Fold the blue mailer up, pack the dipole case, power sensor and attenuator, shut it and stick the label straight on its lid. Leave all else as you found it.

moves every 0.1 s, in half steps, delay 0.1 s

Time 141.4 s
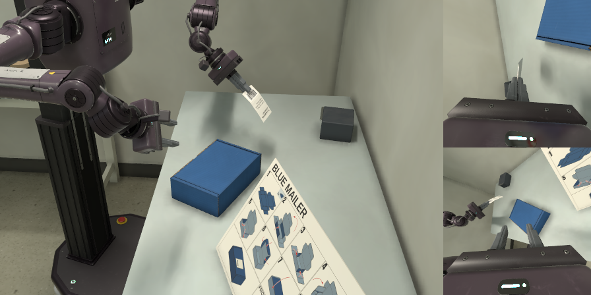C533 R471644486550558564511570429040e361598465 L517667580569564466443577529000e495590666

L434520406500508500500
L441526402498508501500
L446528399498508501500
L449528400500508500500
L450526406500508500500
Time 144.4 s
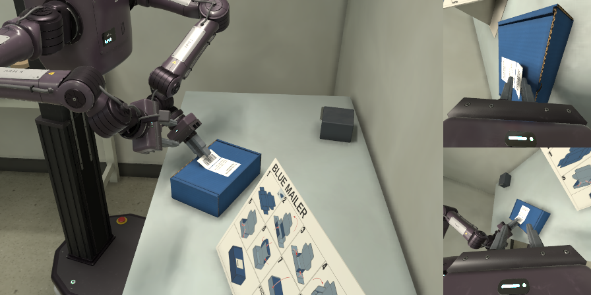C533 R471645486550558564511570429040e361598465 L488700543565564459446577535016e493612615

hold
L497498504
L497496504
hold
L497498504
hold
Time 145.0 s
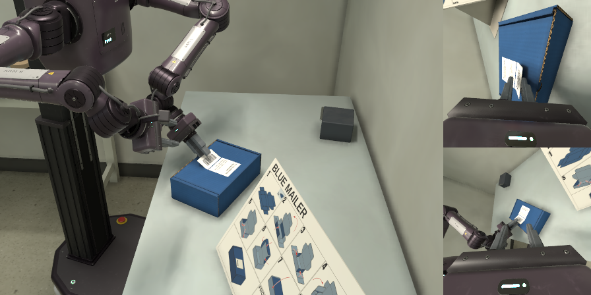C533 R471644486550558564511570429040e361598465 L488700543565564459446577535016e493612616

hold
L487486509500500500503
L479476516503500505510
L493486508514498522500
L512500496525498539519
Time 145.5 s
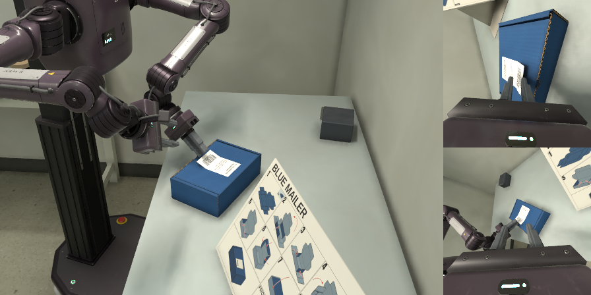C533 R471644486550558564511570429040e361598465 L485697545562568461443573537016e494614619

L522506486530500548500
L523508483531502549515
L522506486531500549500
L521504489531500549508
L518506491527500547500
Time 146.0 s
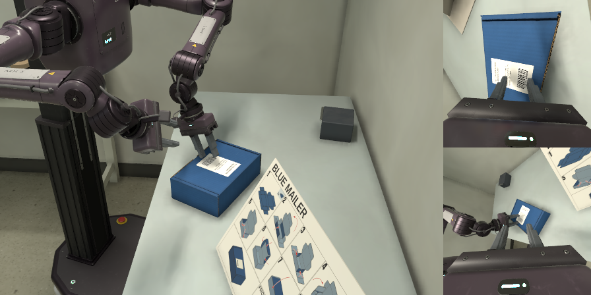C533 R471645486550558564511570429040e361598465 L491699541524596486419528552049e494609617

L513510491524500541500e474486434
L507516496515500524500e478480446
L502520499504500507500e488490473
L497520504e493502488
L500514504e494504489
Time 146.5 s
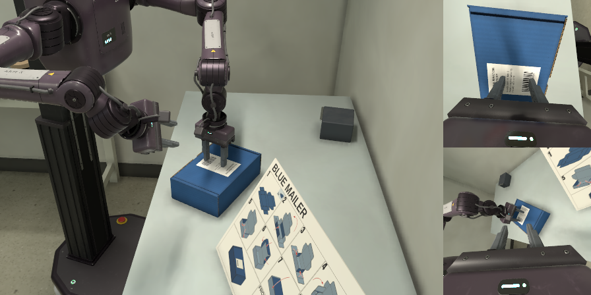C533 R471645486550558564511570429040e361598465 L494704539500600500416500554051e491607607

L500508504
hold
hold
hold
L500472504500500500505
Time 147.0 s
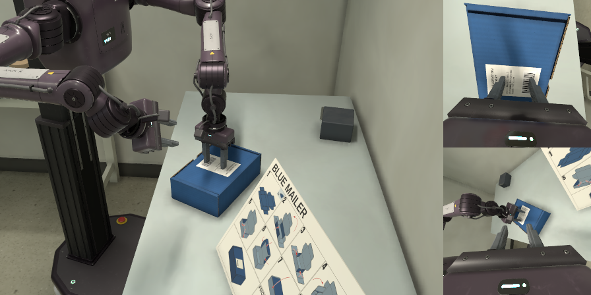C533 R471644486550558564511570429040e361597465 L494705539500600500416501554050e490606607

L500436504500500500517e506448499
L496408502e501414497
L496396505501500502530e498420501
L496392505e492418502
L497400504e484412500
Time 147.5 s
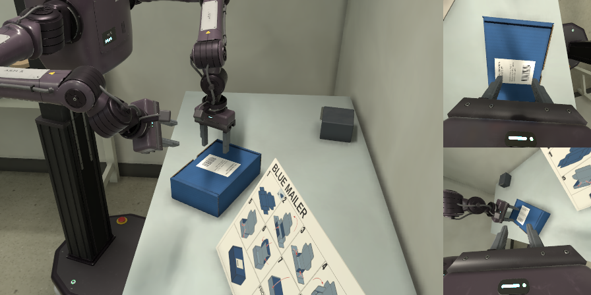C533 R471645486550558564511570429040e361597465 L494684539500600500416500554078e491586610

L499438503e485442497
hold
L499500503
hold
hold
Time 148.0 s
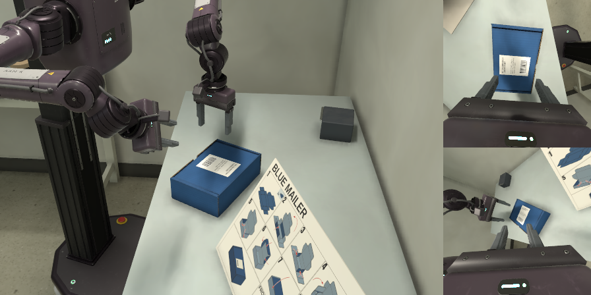C533 R471644486550558564511570429040e361597465 L494673539500600500416500554081e490579610

hold
L497498504
hold
hold
hold
